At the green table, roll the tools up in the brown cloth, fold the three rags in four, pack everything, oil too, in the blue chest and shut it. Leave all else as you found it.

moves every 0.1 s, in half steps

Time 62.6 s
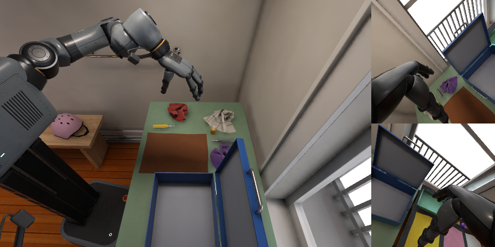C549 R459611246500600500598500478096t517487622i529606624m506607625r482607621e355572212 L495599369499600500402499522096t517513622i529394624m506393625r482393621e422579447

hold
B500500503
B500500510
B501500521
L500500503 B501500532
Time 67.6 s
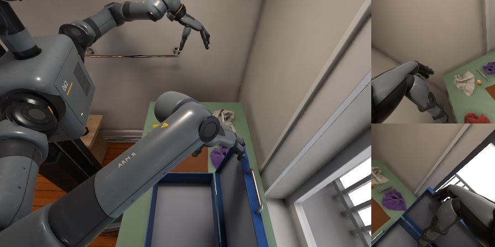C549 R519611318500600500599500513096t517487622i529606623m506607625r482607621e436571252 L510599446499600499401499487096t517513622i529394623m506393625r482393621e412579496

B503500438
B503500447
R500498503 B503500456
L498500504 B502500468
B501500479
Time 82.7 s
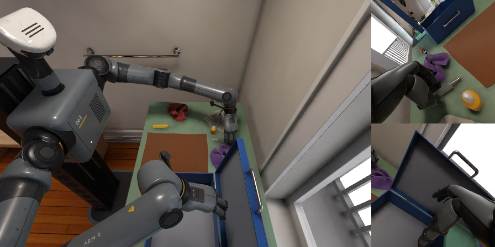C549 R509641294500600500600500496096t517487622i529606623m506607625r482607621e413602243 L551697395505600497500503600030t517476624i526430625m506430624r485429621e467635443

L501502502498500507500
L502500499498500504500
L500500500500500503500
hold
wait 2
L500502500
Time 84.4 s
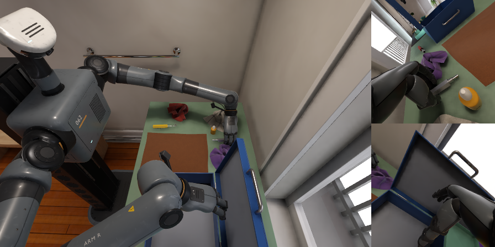C549 R509641294500600500600500496096t517487622i529606623m506607625r482607621e413602243 L551702395502600497500504600030t517476624i526430625m506430624r485429621e469634437

L500508500
L500508500
L500508500
L500508500
L500500500
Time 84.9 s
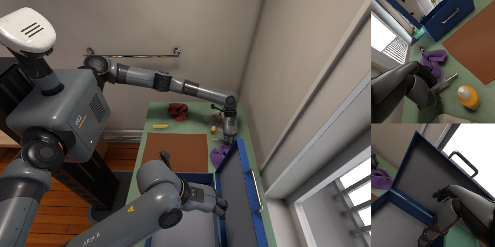C549 R509641294500600500600500496096t517487622i529606623m506607625r482607621e413602243 L551703395502600497500503600030t517477624i526430625m506430624r485429621e469634435

hold
hold
hold
hold
hold
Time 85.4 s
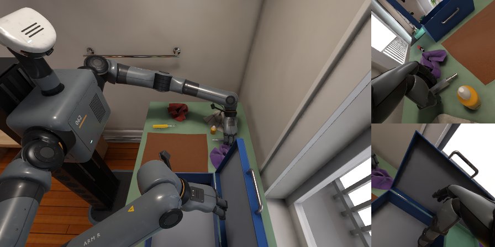C549 R509641294500600500600500496096t517487622i529606623m506607625r482607621e413602243 L551703395502600497500503600030t517477624i526430625m506430624r485429621e469634436

Lt500493500i500505500m500505500r501506500
Lt500488500i499511500m500511500r501512500
Lt500493500i499511500m500511500
L500500500502500499500t500494500i499505500m500505500
L500502500503500500500t501494498i500502499m500500499r500502499
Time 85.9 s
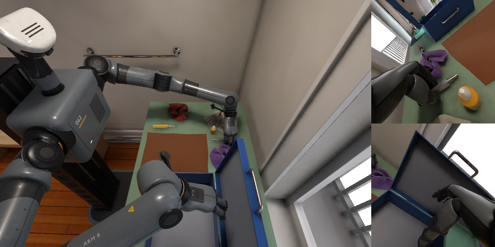C549 R509641294500600500600500496096t517487622i529606623m506607625r482607621e413602243 L551703395502600497500503600017t516472625i525438625m506438625r486440622e469634436

Lt501486496i500505498m500501498r500503499
Lt502480493i499509496m500504497r500504499
L500502500t502480493i499510496m500505498
L500502500503500500500i499511496m500506498
Lt502481494r500504498
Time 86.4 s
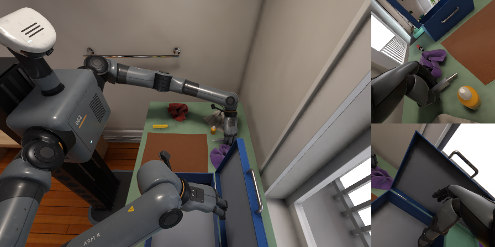C549 R509641294500600500600500496096t517487622i529606623m506607625r482607621e413602243 L551703395502600499500501600015t517469624i525438624m506438624r486440621e469634435

hold
L500502500501500502500m500505499
hold
hold
Lt502480493i499510497r500502499
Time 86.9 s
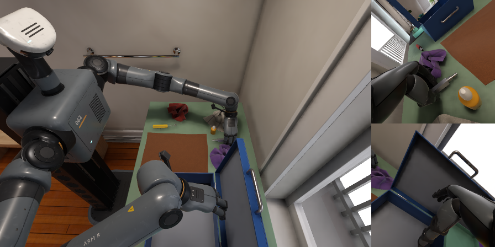C549 R509641294500600500600500496096t517487622i529606623m506607625r482607621e413602243 L551703395501600500500500600015t517469624i525438624m506438624r486441621e470634435

hold
hold
L500498500
L500496500
L498492501t502484495i499509497m500504498r500501500
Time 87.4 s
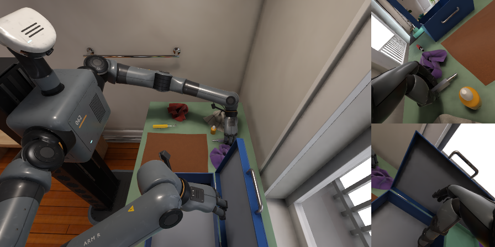C549 R509641294500600500600500496096t517487622i529606623m506607625r482607621e413602243 L551702395501600500500500600009t517465622i525439624m506439624r486441620e470634435

L497492500t501492498i500505499m500502499
L497490500501500502500t501498500i500502500m500501500
L498488501
L498486501t500498500i500503499
L499484498t500498500
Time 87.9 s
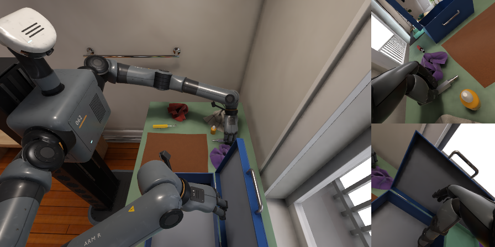C549 R509641294500600500600500496096t517487622i529606623m506607625r482607621e413602243 L550699395501600500500500600004t517461622i525442624m506440624r486441621e469634438

L499488498t500497499i500502499m500501499
L500492500t500503501i500499501m500502500
Lt500500501i500499501m500501500
L500498500t501494498i500503499m500502499
L500498500t500503501i500499500m500499500
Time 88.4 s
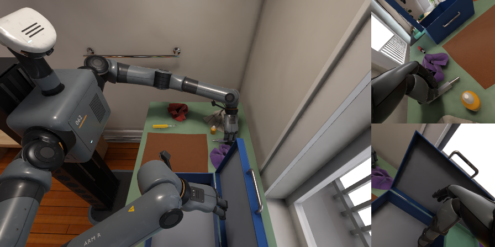C549 R509641294500600500600500496096t517487622i529606623m506607625r482607621e413602243 L550697395501600500500500600000t518458622i524443623m506442624r486441621e469633439

Li500499501m500501501
L500492500t499506502m500500501
L500484500
L500478500
L500474500
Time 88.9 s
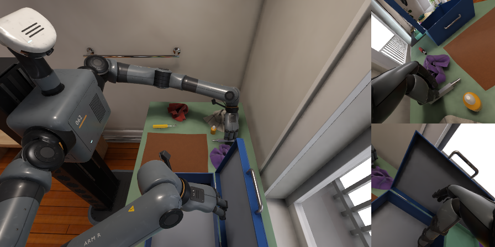C549 R509641294500600500600500496096t517487622i529606623m506607625r482607621e413602243 L550694395501600500500500600006t517465624i525441625m506442625r486441621e469633440

L500472500
L500474500
L500478500
L500484500
hold
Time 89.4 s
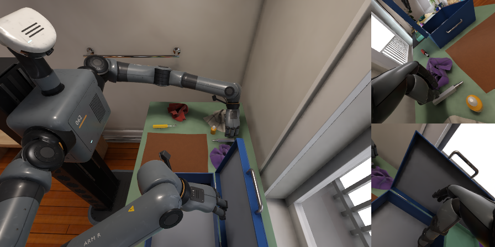C549 R509641294500600500600500496096t517487622i529606623m506607625r482607621e413602243 L551688395501600500500500600006t517465624i525441625m506442625r486441621e469631442

hold
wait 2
Lt500507501i501491502m500504496r500502499
Lt499523503i502475503m500514482r501513489
Lt500535501i503463500m500516465r501521470
Lt501536498i503468498m500508461r501516456
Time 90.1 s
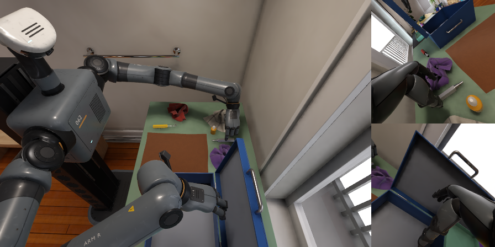C549 R509641294500600500600500496096t517487622i529606623m506607625r482607621e413602243 L551688395501600500500500600041t516492626i527410627m506458596r488460598e469631442

Lt501527496i502478496m500500471r499503463
Lt500515496r499499480
Lt500507498
Lr500500496
hold
